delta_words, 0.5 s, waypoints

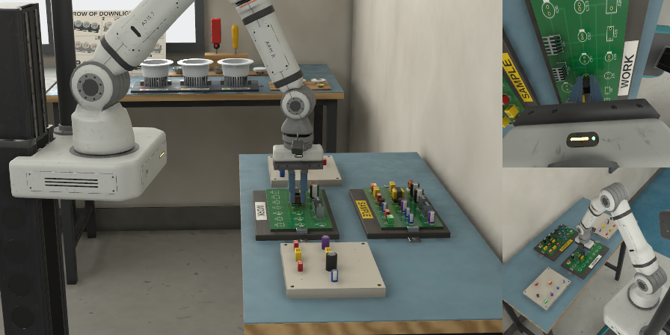R 102 634 1824, 0 100 0, -100 0 -2, 13. Base. Camera 680, 0 29 96, 100 1 0

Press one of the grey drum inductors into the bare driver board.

R down 8 close 12
